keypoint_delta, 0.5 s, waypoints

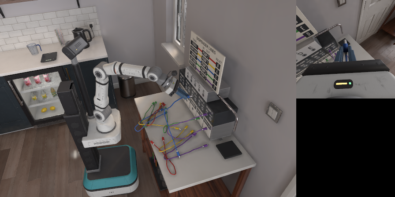R 174 765 960, 78 58 -24, -30 1 -96, 15. Base. Camera 1997, -4 63 78, 100 6 0

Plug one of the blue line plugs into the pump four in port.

R494599591461541548483540573 B500500500
